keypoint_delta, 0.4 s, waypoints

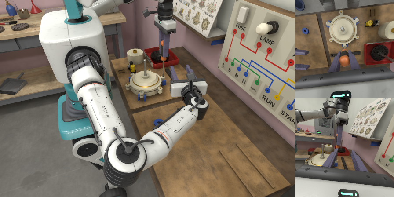R 128 440 675, -8 6 100, 100 -1 8, 56. L 69 444 827, 0 100 0, -37 0 93, 29. Base. Camera 649, -2 67 74, 100 2 0

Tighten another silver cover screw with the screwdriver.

R502499501498502498497502499 L500496500520500475480500526 B500500500
